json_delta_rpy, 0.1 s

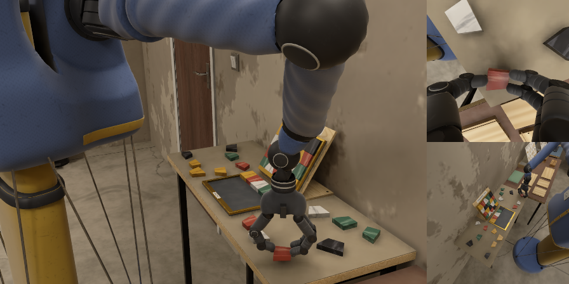R 314 -536 36, 0 0 -100, 66 -75 0, 36, tips 0 -30 159, 15 29 160, -15 28 160. Base. Camera -412 -1162 669, 60 73 -33, 76 -64 -4

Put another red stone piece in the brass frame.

{"arm": {"position": {"x": 5.6, "y": 8.0, "z": 5.5}, "rotation": {"roll": -0.3, "pitch": 0.2, "yaw": 6.4}, "grip": 0.14, "index": {"index_x": 0.0, "index_y": -1.1, "index_z": -0.6}}, "base": {"forward": 0.1, "left": 0.0, "turn_left": 0.1}}
